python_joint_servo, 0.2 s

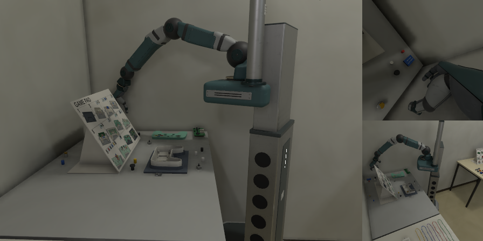R joints -8 62 70 22 -26, 732 87 892, -9 -28 -95, 85 47 -22, 44, tips 16 6 124, 15 87 125, 6 44 74. Torso joints 717. Base. Camera -352 1077 1178, 54 -81 -23, -83 -55 -1
arm.servo_j([-0.131, 1.082, 1.216, 0.386, -0.460])
arm.gripper.move(0.044)
arm.move_thumb(0.016, 0.006, 0.124)
arm.move_index(0.015, 0.087, 0.125)
arm.move_middle(0.006, 0.044, 0.074)
torso.move(0.717)
base.move(0.000, 0.000, 0.000)

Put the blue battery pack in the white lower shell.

arm.servo_j([-0.156, 1.209, 1.033, 0.342, -0.391])
arm.move_thumb(0.016, 0.007, 0.124)
arm.move_middle(0.006, 0.044, 0.073)
